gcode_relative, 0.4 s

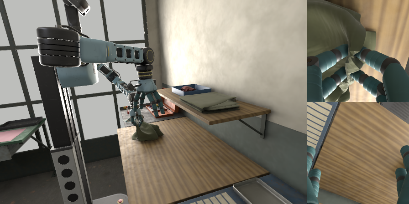R 329 -340 381, 0 0 -100, -51 86 0, 112, tips 19 -66 131, 19 66 131, -19 66 131, -19 -66 131. L 338 165 114, 0 0 -100, -100 0 0, 0, tips 19 -2 130, 19 -17 130, -19 -20 129, -19 -4 127. Base. Camera 189 -989 589, 24 94 -25, 96 -27 -8

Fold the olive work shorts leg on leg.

T2 G91 G1 X7.8 Y-3.0 Z48.8
